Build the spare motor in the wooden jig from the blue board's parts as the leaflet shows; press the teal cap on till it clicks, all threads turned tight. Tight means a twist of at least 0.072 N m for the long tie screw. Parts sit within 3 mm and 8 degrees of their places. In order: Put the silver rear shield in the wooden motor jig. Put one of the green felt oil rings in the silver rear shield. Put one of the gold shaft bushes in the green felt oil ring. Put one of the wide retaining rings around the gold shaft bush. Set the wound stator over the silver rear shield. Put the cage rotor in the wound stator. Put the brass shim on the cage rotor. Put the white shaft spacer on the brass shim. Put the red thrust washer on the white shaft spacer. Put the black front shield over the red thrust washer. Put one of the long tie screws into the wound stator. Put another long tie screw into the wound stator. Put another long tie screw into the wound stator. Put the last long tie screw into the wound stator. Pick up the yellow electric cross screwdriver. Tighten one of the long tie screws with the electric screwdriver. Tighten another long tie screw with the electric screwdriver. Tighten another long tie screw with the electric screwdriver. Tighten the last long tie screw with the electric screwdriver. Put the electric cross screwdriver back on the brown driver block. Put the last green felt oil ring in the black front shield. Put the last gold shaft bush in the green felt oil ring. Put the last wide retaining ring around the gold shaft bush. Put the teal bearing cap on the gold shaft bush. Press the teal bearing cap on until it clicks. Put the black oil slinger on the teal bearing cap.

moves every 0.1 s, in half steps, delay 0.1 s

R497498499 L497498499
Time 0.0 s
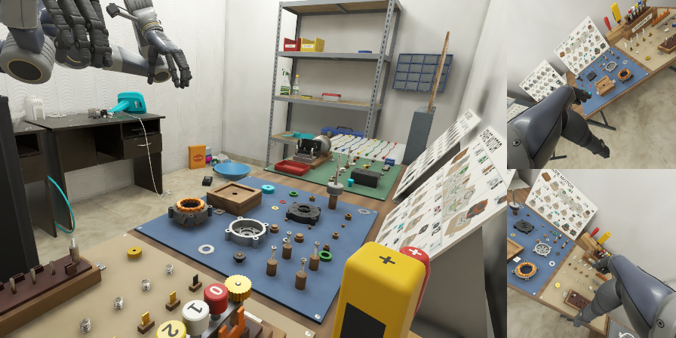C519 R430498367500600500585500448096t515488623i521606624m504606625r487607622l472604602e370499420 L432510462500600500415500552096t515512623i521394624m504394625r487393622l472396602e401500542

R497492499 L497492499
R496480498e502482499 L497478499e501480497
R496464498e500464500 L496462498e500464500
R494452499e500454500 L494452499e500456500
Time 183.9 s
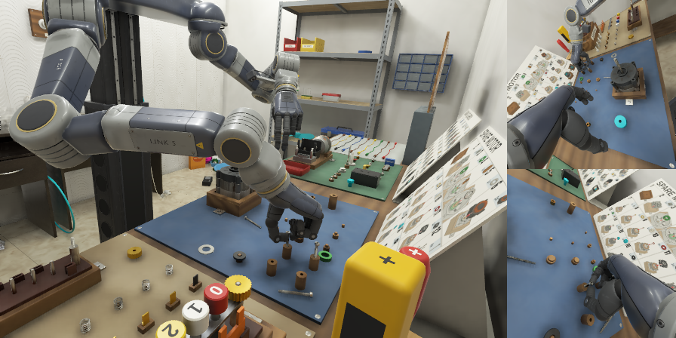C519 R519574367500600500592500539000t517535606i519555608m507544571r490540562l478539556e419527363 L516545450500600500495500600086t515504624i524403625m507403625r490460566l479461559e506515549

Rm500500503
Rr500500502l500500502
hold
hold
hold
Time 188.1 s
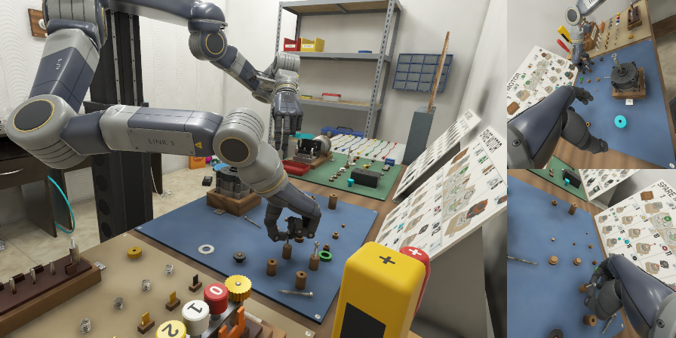C519 R518574368500600500592500539000t517536606i519554608m507544568r490541561l478540555e418527362 L517545450500600500495500600086t515504624i524403625m507403625r490460566l479461559e507515549

R498482501
R498480501
R497484499
R497492499
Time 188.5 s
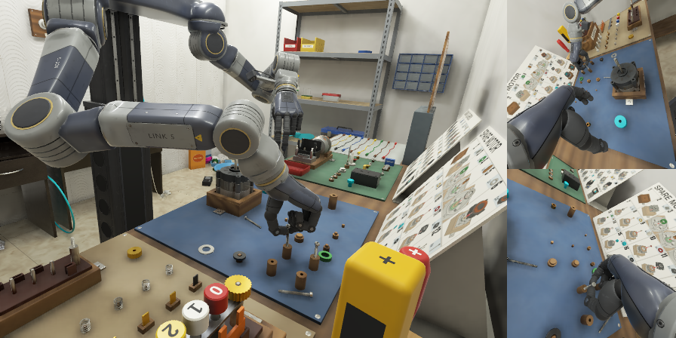C519 R518571368500600500592500539000t517537606i519553607m507544568r490541561l478540555e418527362 L516545450500600500495500600086t515504624i524403625m507403625r490460566l479461559e507515549

hold
hold
hold
hold
R498492501
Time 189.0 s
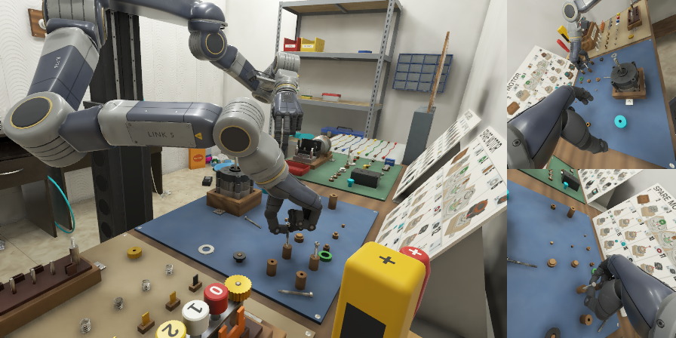C519 R518571368500600500592500539000t517537606i519553607m507544568r490541561l478540555e418526361 L517545450500600500495500600086t515504624i524403625m507403625r490460566l479461559e507515549

R498484501
R498480501
R497480502
R495472506
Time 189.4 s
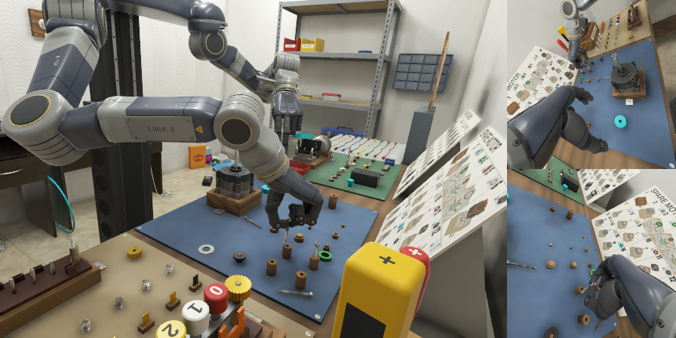C519 R518568368500600500592500539000t517537606i519553607m507544568r490541561l478540555e419526361 L516545450500600500495500600086t515504624i524403625m507403625r490460566l479461559e507515549

R489462515
R478456535
R464454554e478498493
R453456572e473504497
